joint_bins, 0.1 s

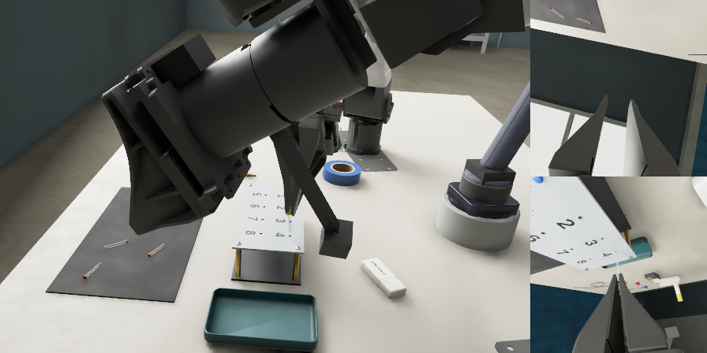R joints 57 5 115 17 85 -6, 276 57 84, 29 61 -74, -91 42 -1, 3. L joints 12 -15 125 15 79 -2, 419 190 156, 74 -36 -57, 38 92 -8, 24. Camera 389 525 350, -15 -89 -43, -99 15 5

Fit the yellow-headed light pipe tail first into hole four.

128 129 128 128 128 128 0 128 128 128 128 128 128 82
